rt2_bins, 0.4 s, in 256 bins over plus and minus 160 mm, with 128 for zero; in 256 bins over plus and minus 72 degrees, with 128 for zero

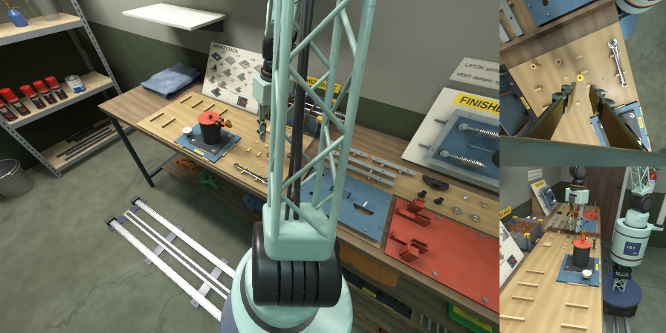R 334 -459 129, 1 2 -100, 50 87 2, 36. Base. Camera 24 144 678, 37 -56 -74, -83 -55 0

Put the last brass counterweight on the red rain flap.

0 122 125 86 128 128 128 203 128 128 128
